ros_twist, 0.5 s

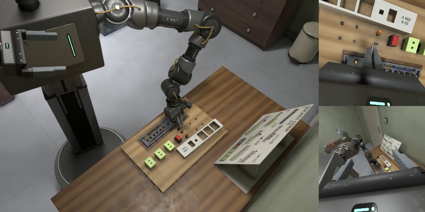R 311 22 692, 7 95 -29, 99 -10 -8, 110. L 321 450 69, 40 12 -91, 29 -96 0, 5. Camera 862 21 1157, -51 29 -81, 45 89 3

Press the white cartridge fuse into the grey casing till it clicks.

right_twist: {linear: {x: 0.000, y: 0.000, z: 0.000}, angular: {x: 0.00, y: 0.00, z: 0.00}}
right_gripper: {position: 0.110}
left_twist: {linear: {x: -0.107, y: 0.037, z: -0.006}, angular: {x: 0.00, y: 0.00, z: 0.00}}
left_gripper: {position: 0.000}
